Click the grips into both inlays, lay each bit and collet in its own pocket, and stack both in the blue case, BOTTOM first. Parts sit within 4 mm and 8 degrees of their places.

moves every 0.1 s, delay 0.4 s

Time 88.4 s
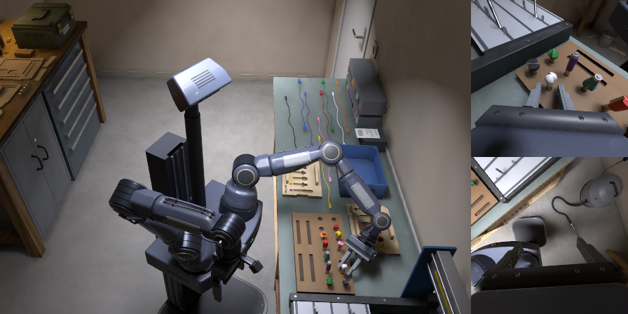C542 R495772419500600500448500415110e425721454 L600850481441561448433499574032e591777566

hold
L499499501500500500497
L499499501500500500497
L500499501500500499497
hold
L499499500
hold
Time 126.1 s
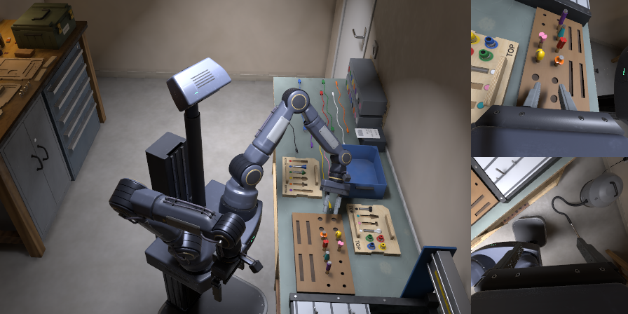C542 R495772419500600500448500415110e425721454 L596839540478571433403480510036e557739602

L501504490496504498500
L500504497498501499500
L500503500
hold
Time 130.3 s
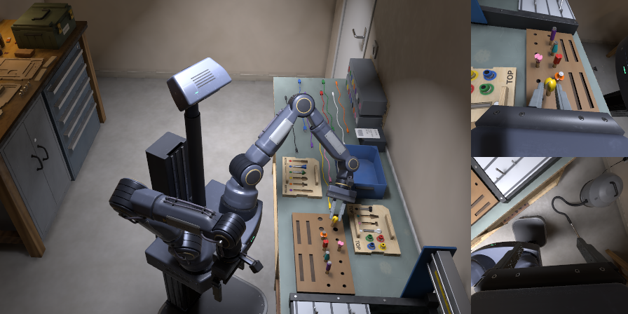C542 R495772419500600500448500415110e425721454 L597836535476568430403484518023e561743603

L484503558523470513500
L484502556522471513500
L484502556522471513500
L484503555522472513500
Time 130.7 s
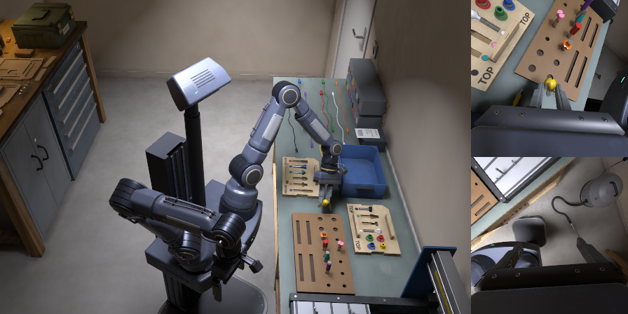C542 R495772419500600500448500415110e425721454 L590837560490585449411469466023e545729598

L486503553521473512500
L488502549520475511500
L489502541517479510500
L492502530513484507500
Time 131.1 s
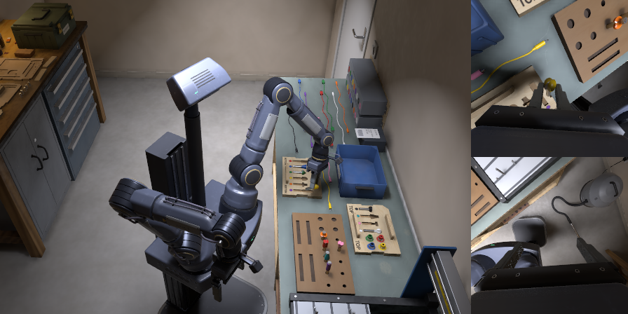C542 R495772419500600500448500415110e425721454 L583839584490596475444473422023e538723594

L494504519508490505500
L497506510504495502500
L498505504
L499503501
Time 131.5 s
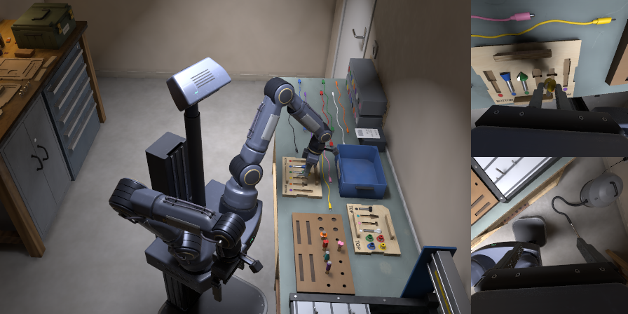C542 R495772419500600500448500415110e425721454 L577840605479598497481493402023e540724593

L499501500
hold
hold
hold
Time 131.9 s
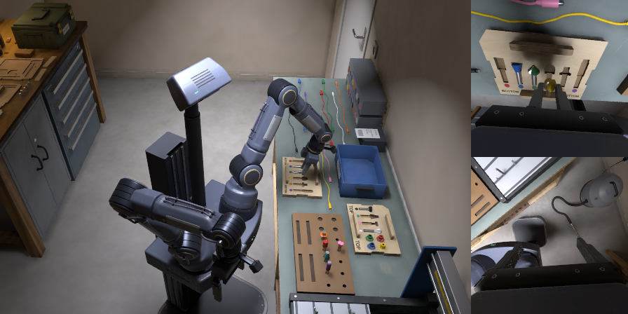C542 R495772419500600500448500415110e425721454 L576842611474597502492500400023e543726594

hold
L500504500501501501500
L501510500
L501513500500501500500
L501513501
L499511500
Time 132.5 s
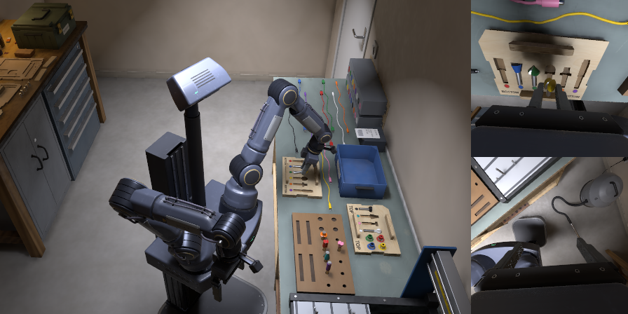C542 R495772419500600500448500415110e425721454 L576843611474597502491500400023e543726594

L499507500
L497505500
L496504501
L497504501
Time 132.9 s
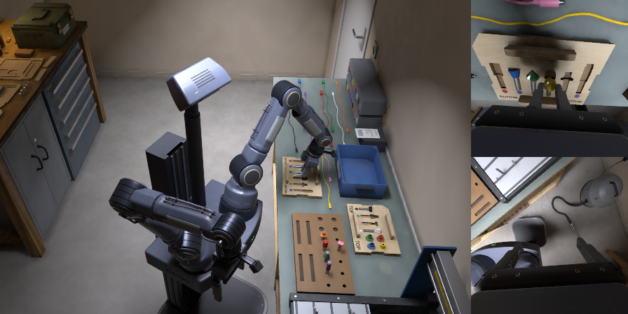C542 R495772419500600500448500415110e425721454 L576848611474596503490500401023e547729595

L498505500
L499506500
L498505500500500500510
L498503500500500500505
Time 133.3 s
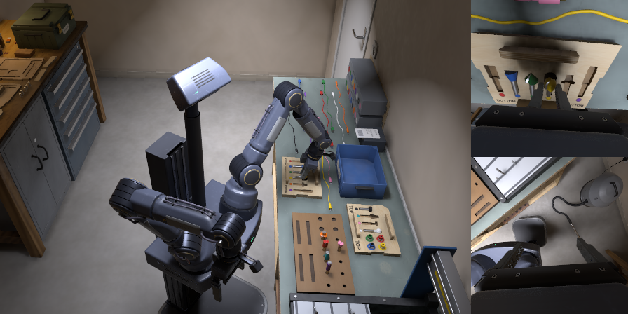C542 R495772419500600500448500415110e425721454 L576851611474596503490500401023e549730596

hold
hold
hold
hold
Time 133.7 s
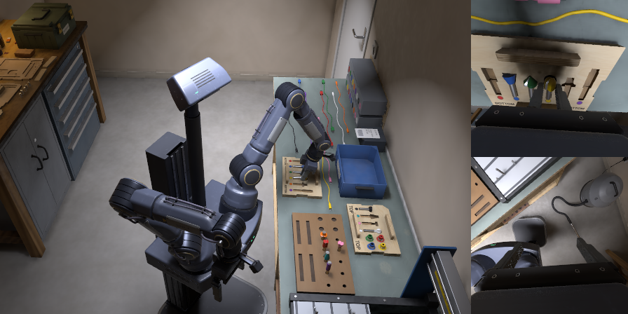C542 R495772419500600500448500415110e425721454 L576853611474597503490500401023e550731596

hold
hold
hold
L500496500
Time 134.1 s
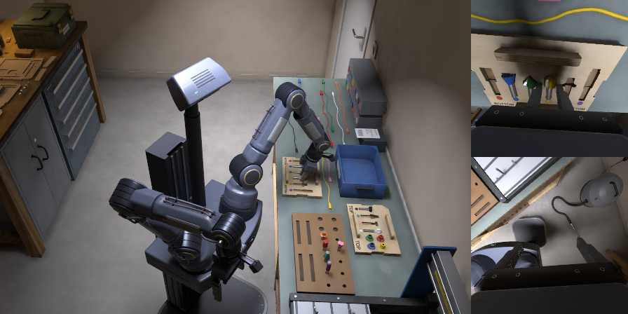C542 R495772419500600500448500415110e425721454 L576853611474597503490500401028e550731596

L499492500
L499489500
L499488499500500500512
L500490495499502499500
L501494489497505497500
L502495478493510493500
